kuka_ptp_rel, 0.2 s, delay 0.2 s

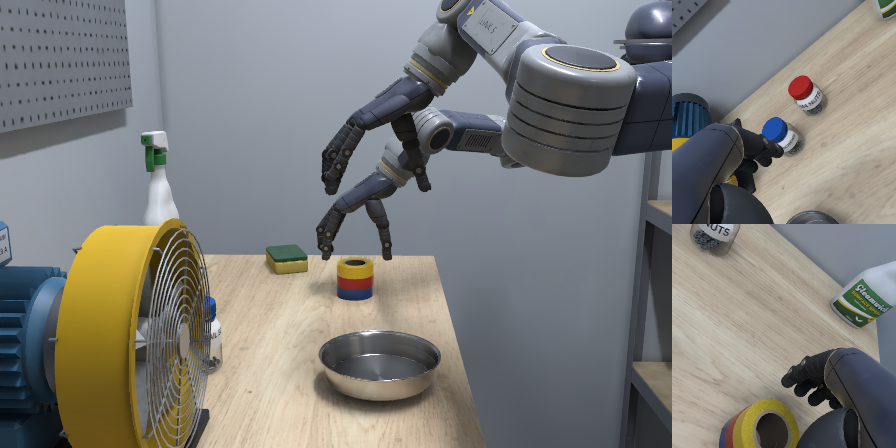R joints 52 67 -85 99 40 -73 50, 548 -206 77, 0 0 -100, 100 -5 0, 87, tips 15 -3 125, 21 98 126, 4 99 126, -13 96 122, -28 96 107. L joints 21 91 -71 98 57 -97 69, 512 38 238, 0 0 -100, -100 0 0, 96, tips 15 12 123, 21 -106 124, 4 -106 125, -13 -107 122, -28 -104 102. Torso joints 634. Camera 511 935 396, 6 -97 -23, -100 -6 -1

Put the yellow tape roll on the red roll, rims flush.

R: PTP_REL {A1 1.58, A2 2.59, A3 3.31, A4 4.91, A5 3.53, A6 -4.78, A7 0.78}
R: GRIP(91.9)
L: PTP_REL {A1 0.00, A2 -0.06, A3 -0.07, A4 0.06, A5 -0.06, A6 0.03, A7 0.06}
